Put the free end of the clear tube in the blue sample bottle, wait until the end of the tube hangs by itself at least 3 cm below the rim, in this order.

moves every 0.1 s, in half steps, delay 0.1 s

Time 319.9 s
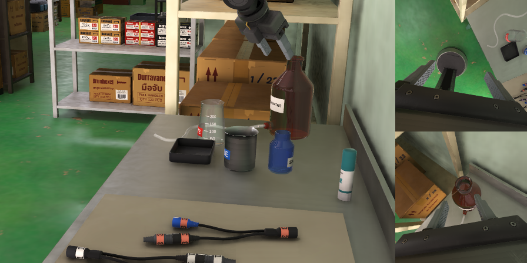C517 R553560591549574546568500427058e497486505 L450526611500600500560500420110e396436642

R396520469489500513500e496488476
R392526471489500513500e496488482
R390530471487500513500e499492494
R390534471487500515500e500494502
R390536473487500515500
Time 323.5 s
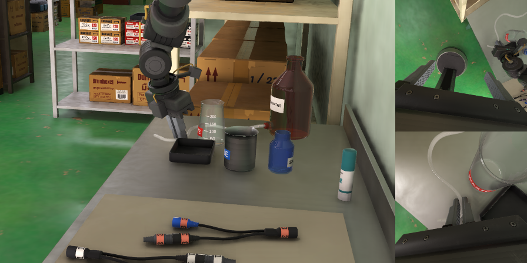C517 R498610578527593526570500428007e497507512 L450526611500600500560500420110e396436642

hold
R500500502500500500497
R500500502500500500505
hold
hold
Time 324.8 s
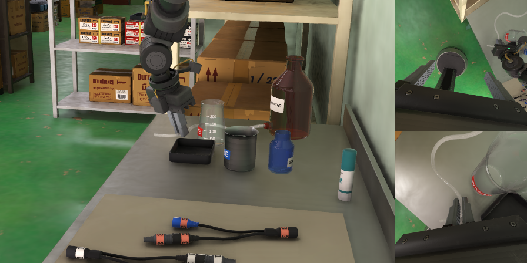C517 R499606581529592525572497431007e497505515 L450526611500600500560500420110e396436642

R527410563484476481500e499426580
R534406551486472481500e495426556
R542410530488470481500e496434522
R547416510489468483500e499442490
R551420494493466485500e501446464
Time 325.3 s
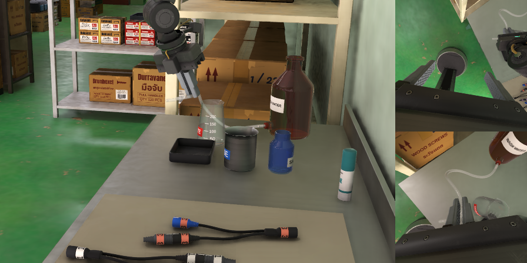C517 R506585594538590521583477450007e497488530 L450526611500600500560500420110e396436642

R553422487495464486500e501450444
R554424481495462486500e500458434
R554424479495462486500e496460425
R552426474497464488500e495466423
R553428470497464488500e492472425
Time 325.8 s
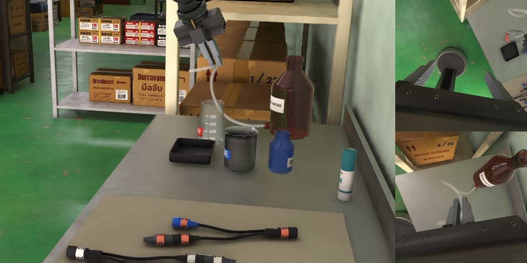C517 R519565591541586529591464479007e496476516 L450526611500600500560500420110e396436642

R555432469497462488500e489474423
R555434467497462488500
R553436464499462488500
R554440460499462490500
R552454452499462492500
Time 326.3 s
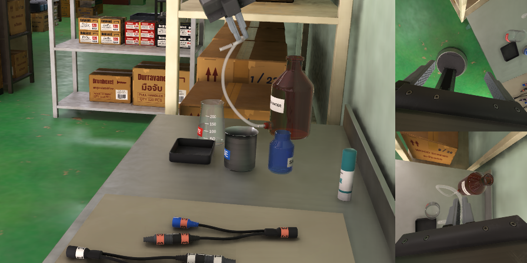C517 R533548582539583540588454510007e493470497 L450526611500600500560500420110e396436642

R553466444501462494500
R550492432502464500500
R543518423503466506500
R529550424503476510500
R518568429505486514500
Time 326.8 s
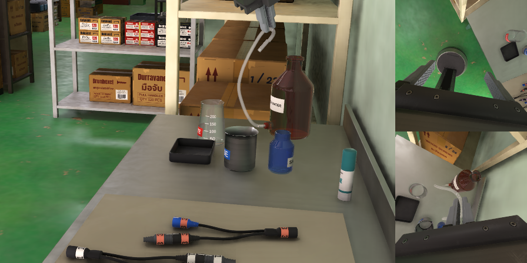C517 R546543567525582551580452537007e490473483 L450526611500600500560500420110e396436642

R508580432504492518500
R503584436504492518500
R503584436502494518500e504552496
R503582438502494518500
R502568448503496514500
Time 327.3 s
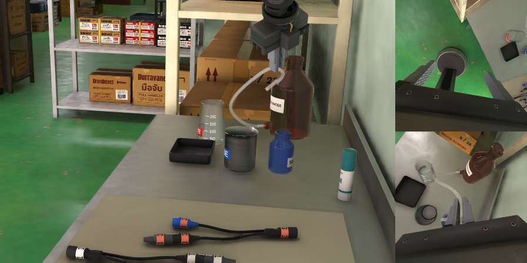C517 R548562550507582556582463544007e491485479 L450526611500600500560500420110e396436642

R501548464503496510500
R500524482
R501508494
hold
hold
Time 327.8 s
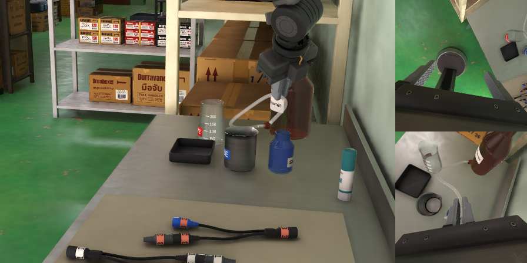C517 R549573542499581558584469545007e491491480 L450526611500600500560500420110e396436642

hold
hold
R498498500502492496500
R498498500505482492500
R498500500509476491500
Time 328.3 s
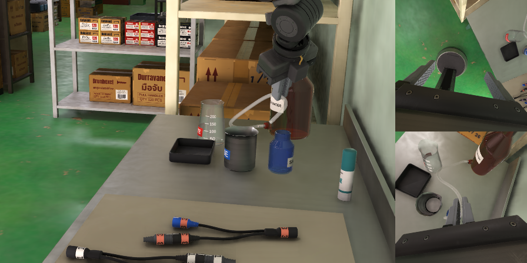C517 R549573542499581558582468547007e491491480 L450526611500600500560500420110e396436642

R496500500511474489500
R496500498511472487500
R498500498509470485500
R496500500509470487500
R496500500509470487500
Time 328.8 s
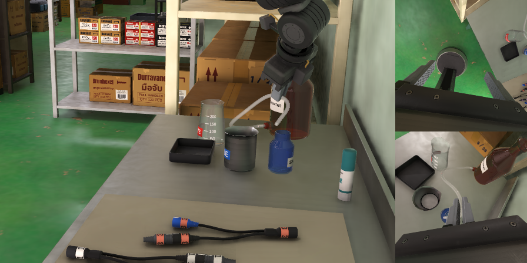C517 R549573541493577564566456561007e492493482 L450526611500600500560500420110e396436642

R496500500511472487500
R498500498511472487500
R496500498509476489500
R496500498507480491500
R498500500
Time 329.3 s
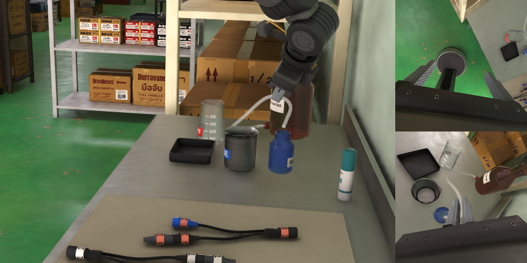C517 R548573541485572567543444570007e493494485 L450526611500600500560500420110e396436642

hold
R500498500500500500500
hold
hold
R500500500
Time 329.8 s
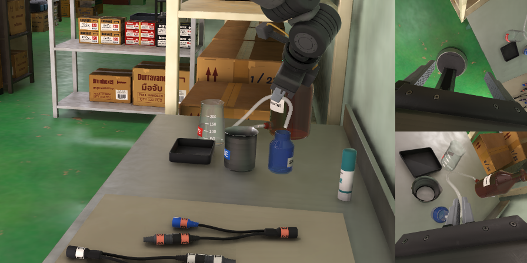C517 R548573541483571568539442571007e493495486 L450526611500600500560500420110e396436642

hold
R498506502
R498512500
R498520500
R498526498498504498500
R498532500496514498500
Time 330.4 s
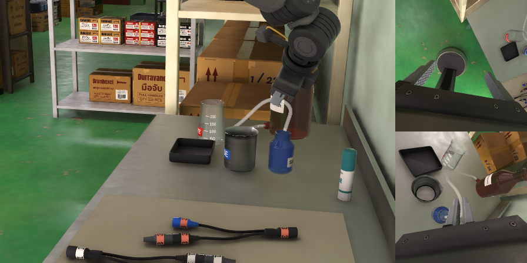C517 R547576541483572568539442571007e494496486 L450526611500600500560500420110e396436642

R498530498494522496500
R498528498492530495500
R498524498490534495500
R500522498490534495500
R500520498490532495500
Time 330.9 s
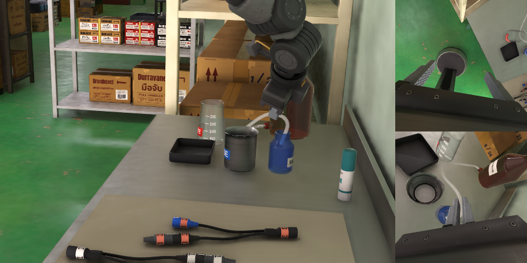C517 R547583540499576565551444566007e490498478 L450526611500600500560500420110e396436642

R500520498492532497500
R500518498492532497500
R500514498494526497500
R498510498496520498500
R498506498
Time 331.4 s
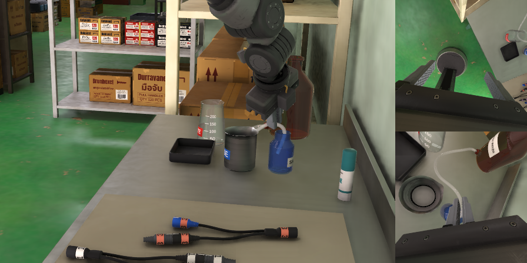C517 R547588540518580557566447554007e487499472 L450526611500600500560500420110e396436642

hold
R500500500498500500500
hold
hold
hold
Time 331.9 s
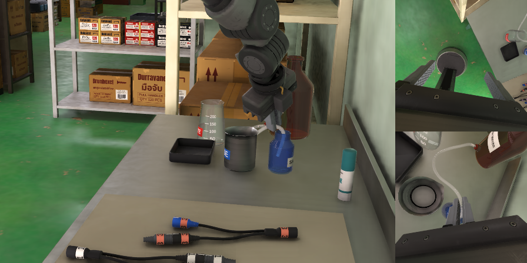C517 R547589539521581555568447551007e487499471 L450526611500600500560500420110e396436642

R500500500500500500514
R500500500500500500509
hold
hold
hold
hold
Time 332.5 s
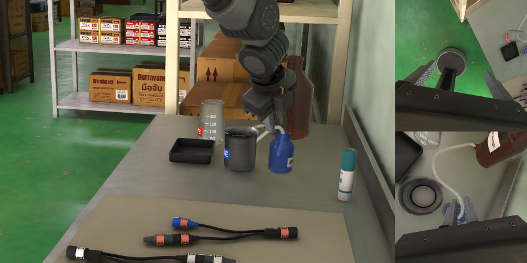C517 R547589539521581555568447551016e487499471 L450526611500600500560500420110e396436642

hold
hold
R496490496500500500520
R495478490
R492462479
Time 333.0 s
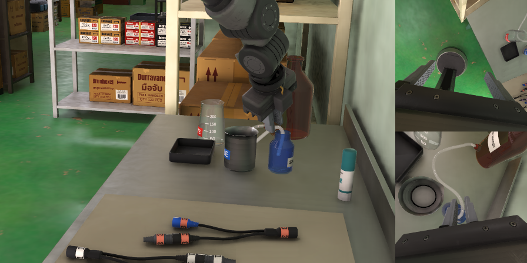C517 R547589539521581555568447551016e487499470 L450526611500600500560500420110e396436642

R488452471
R485436463
R482424456
R480410448
R479406446
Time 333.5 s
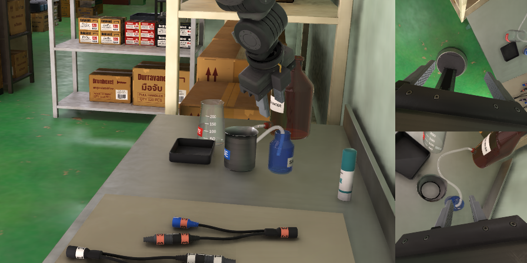C517 R544575531522581555568447551036e481494460 L450526611500600500560500420110e396436642

R482420454
R485440467
R492466481
hold
hold
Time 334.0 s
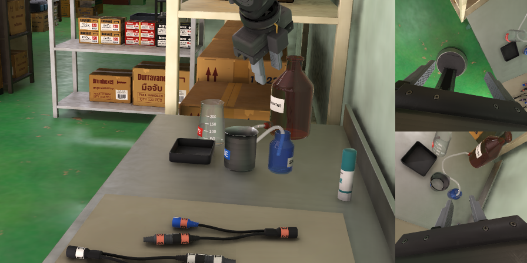C517 R540557521522580555568447551036e473492450 L450526611500600500560500420110e396436642

hold
hold
hold
hold
hold
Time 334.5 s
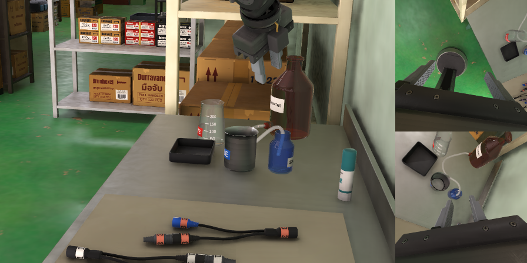C517 R540557521521581555568447551036e473491450 L450526611500600500560500420110e396436642

hold
hold
hold
hold
hold
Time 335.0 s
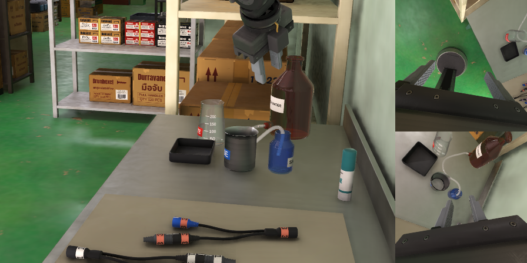C517 R540557521521581555568447551036e473491450 L450526611500600500560500420110e396436642

hold
hold
hold
hold
hold
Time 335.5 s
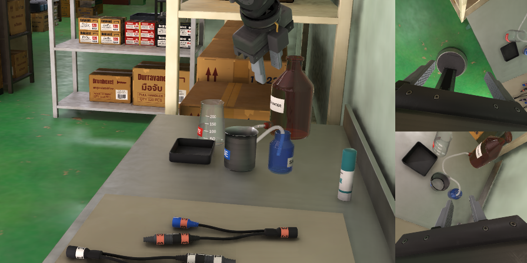C517 R540557521521581555568447551036e473491450 L450526611500600500560500420110e396436642

hold
hold
hold
hold
hold
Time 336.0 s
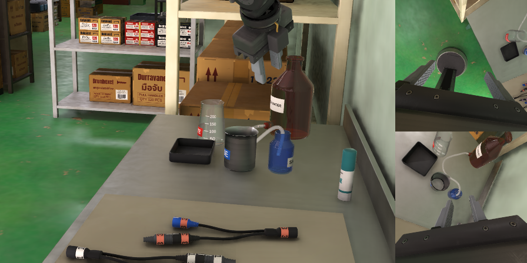C517 R540557521521581555568447551036e473491450 L450526611500600500560500420110e396436642

hold
hold
hold
hold
hold
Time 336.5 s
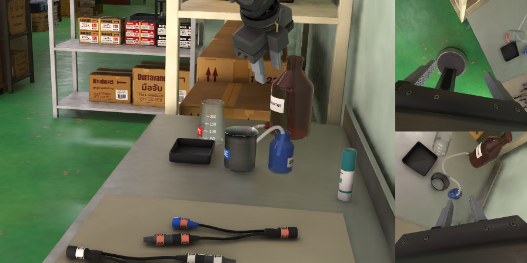C517 R540557521521581555568447551036e473491450 L450526611500600500560500420110e396436642

hold
hold
hold
hold
hold
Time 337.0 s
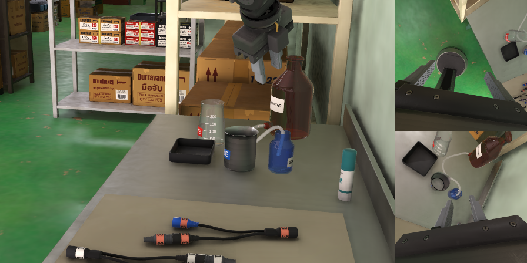C517 R540557521521581555568447551036e473491450 L450526611500600500560500420110e396436642

done
